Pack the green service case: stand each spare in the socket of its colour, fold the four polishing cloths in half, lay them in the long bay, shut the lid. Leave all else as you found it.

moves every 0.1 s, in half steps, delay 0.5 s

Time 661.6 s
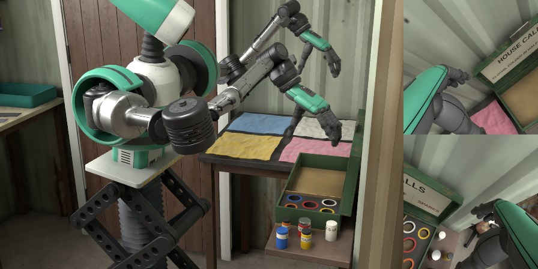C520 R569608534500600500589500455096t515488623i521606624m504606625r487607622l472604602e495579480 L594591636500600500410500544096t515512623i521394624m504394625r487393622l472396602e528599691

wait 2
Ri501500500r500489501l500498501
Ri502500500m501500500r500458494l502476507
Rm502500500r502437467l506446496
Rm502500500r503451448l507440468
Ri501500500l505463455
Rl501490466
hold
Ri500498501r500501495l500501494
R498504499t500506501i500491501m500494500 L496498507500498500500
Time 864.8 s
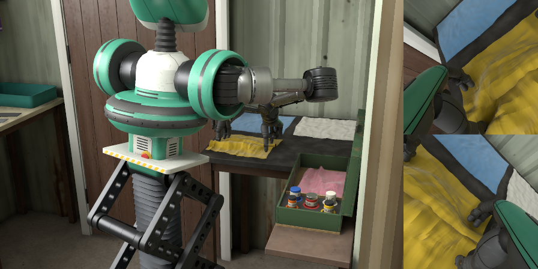C520 R561674687499600496526504596061t515509624i523587625m506582625r490540566l478539560e587590593 L518674707498600497460496409063t515492624i524415625m506414626r490460566l478461559e425618708

hold
Ri500496500
R500504498500500500500m500501501 L500502498500500500500
R500504498502500500500 L500504498502500500500m500502500
Ri500501500m501501501 L500504498501500498500
R500502500502500501500 L500502498501500498500m500501501
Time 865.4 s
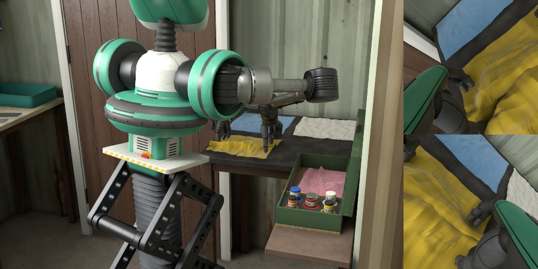C520 R561674686499600496527504596061t515509624i524587625m506584625r490540566l478539560e587591592 L517674705498600496460496409062t515492624i524415625m506416625r490460566l478461559e425618708

R500504500m501502500 L500502500502500500500
R500504500502500500500i500501500 L500504500502500500500m501501501
R498502500
Rm500502501 L500502500m501500500
Rm500502501 Lm501499500
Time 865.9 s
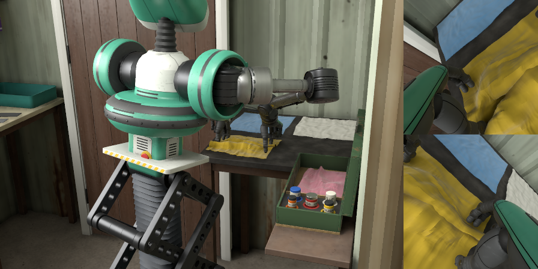C520 R561674686500600498527502596060t515509624i524583625m506584625r490540566l478539560e587591592 L517674705499600498460497409061t515492624i524415625m506416625r490460566l478461559e425618708

R500502500
Rm500503501
hold
Lm500498500
hold
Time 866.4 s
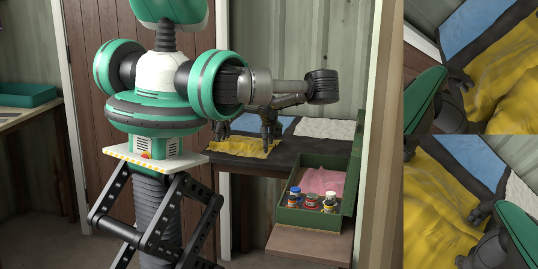C520 R561674686500600500527500596061t515509624i524585625m506584625r490540566l478539560e587592591 L517674705500600499460499408061t515492624i524415625m507416625r490460566l478461559e425618708

Rt500506500i500494500m500496500 Lt500494500i500505500m500505500
Rm500495500
Ri500495500 Lt500495500i500505500
Rt500504500i500495500m500495500 L500502498t500496500i500505500m500505500
R500502498t500504500i500495500m500495500 Lt500496500i500505500
Rt500504500i500495500m500495500 L500502498t500496500i500505500m500505500
Rt500504500i500495500m500495500 Lt500496500i500505500m500505500
Rt500504500i500495500m500495500 Li500505500m500505500
Rt500504500i500495500m500494500 Lt500496500i500505500m500505500
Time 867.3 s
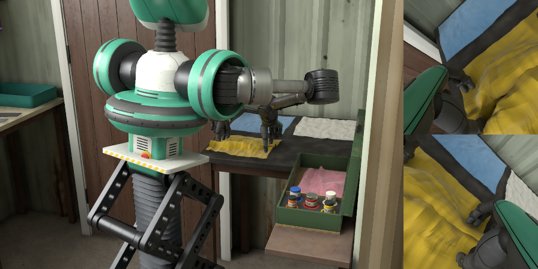C520 R561674686500600500527500596053t515513624i524579625m506583625r490540566l478539560e587591591 L517674705500600499460499408053t515486624i524420625m506418625r490460566l478461559e425618708

Rt500504500i500495500 Li500505500m500501500
R500502498t500504500i500495500m500494499 Lt500496500i500505500
Rt500504500i500495500m500494499 Lt500496500i500505500
Rt500504500i500495500m500494500 Li500505500
Rt500505500i500495500m500495500 Lt500496500i500505500m500501500
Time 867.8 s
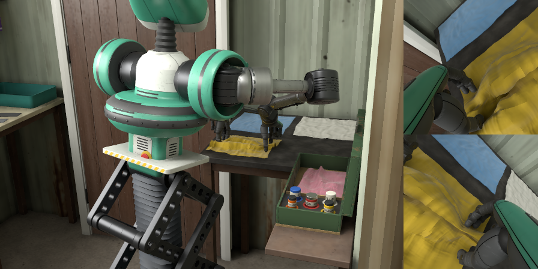C520 R561674686500600500527500596042t515518624i524571625m506580626r490540566l478539560e587591591 L517674705500600499460499409043t515481624i524427625m506420625r490460566l478461559e425618708

Rt500505500i500495500m500495500 Lt500496500i500505500m500501500
Rt500506500i500495500m500495500 Lt500496500i500506500
Rt500506500i500494500m500495500 Lt500496500i500507499
Rt500508499i500494500m500495500 L500502498t500496500i500503499
Rt500503499i500494500m500495500 Lt500496500m500499500
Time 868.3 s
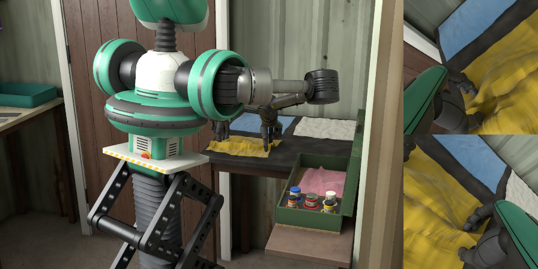C520 R561674686500600499527501596031t515522625i524564625m506573625r490540566l478539560e587591591 L517674705500600499460499409034t515476624i524435625m506420625r490460566l478461559e425618708

R502500501i499493499m500495500 Lt500496500
Ri499492499m500495500 Lt500496500
Ri499493499m500495500 Lt500496500
R500502500m500495500 Lt500495500
Ri500497499m500495500 Lt500495500
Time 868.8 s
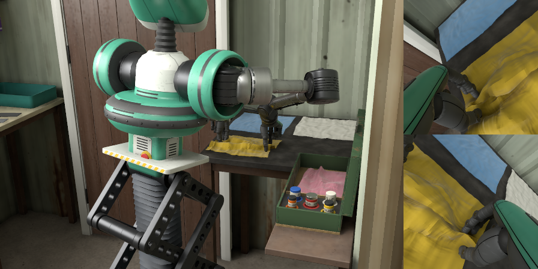C520 R561674686500600499527501596021t515525625i524556626m506566625r490540566l478539560e587591591 L517674705500600499460499408026t515471624i524440626m506421625r490460566l478461559e425618708

Rm500494500 Lt500495500
Rm500494500 Lt500494499
Rm500494499 L500502502t500493499
Rm500493499 Lt500493499
Rt500506499i499499499m500498498r500500499 Lt500493499
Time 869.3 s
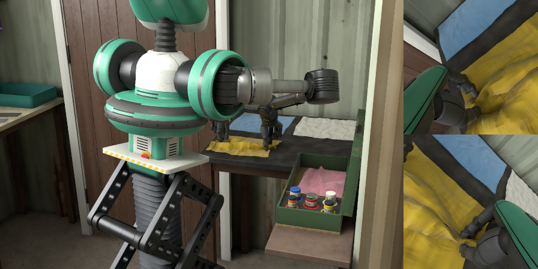C520 R561674686500600499527501596011t515527624i524548625m506559626r490540566l478539560e587591591 L517674705500600499460499409021t515466625i524439625m506420625r490460566l478461559e425618708

Rt501510498i499497499m500497498r500500497l501500498 Lt500495498i499502499m500501500
R500502500t501513498i499497499m500497498 L500500502t500492497i499504499m500503500r500500498l501499499
Rr500500497l501501497 Lt501490496i499506498m500505499r500500497l501499497
Rr500500497 L500502500
Rt501512497m499497499r500500497l501500498 Lr500500497l500500497
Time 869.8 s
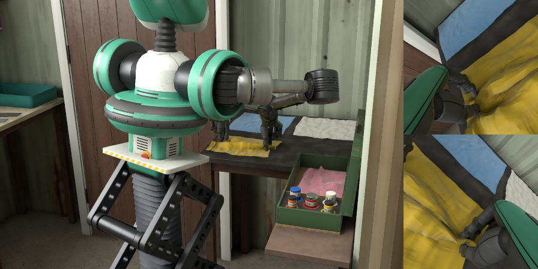C520 R561674686500600500527500596007t515527624i524546624m506552626r490540566l478539560e587591591 L517674705500600499460499409017t515462625i524439625m506420625r490460566l478461559e425618708

Rr500500497l500500498 Lr500500497
Rm499496499r500500497l500500498 Lr500500497l500500498
Rl500500498 Li499505499r500500497l501499498
R502500501r500501497l500501498 L500502502r500500497l501499498
Rl500501498 Ll500499498
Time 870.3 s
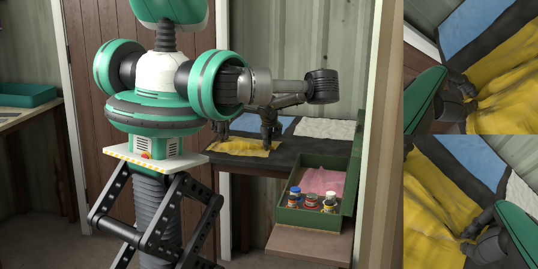C520 R561674686500600499527501596002t515531625i524546624m507549624r490540562l479540557e587591591 L517674705500600499460499409008t516455623i524440625m506424624r490460564l479460557e425618707

Rm500497498l500501498 Lr499499498
Rr499501499 Ll500499498
R500502500l500501499 Ll500499499
Rr499501499 Lr500499499
Rr500502499
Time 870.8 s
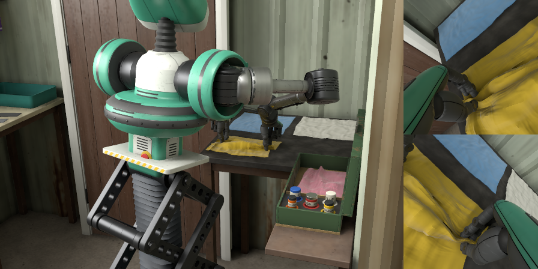C520 R561674686500600499527501596001t515531625i524546624m506548625r490540558l479540553e587591591 L517674705500600499460499409007t515455623i524440625m506425624r491460559l479460553e425618707

Lr500499499
Rr500501500 Lr500499499
Lr500498499
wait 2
R500500502t501516495i497494497m500495497 L500500500t501489496i499507498m500503500
R500496502t501517495i497493497 L500496500t501488496
R500492502 L500492500t501488495i499508497
R500488500 L500488500t501488495m500502499
R500484500 L500486500i498509497
R500484500t501517495 L500484498
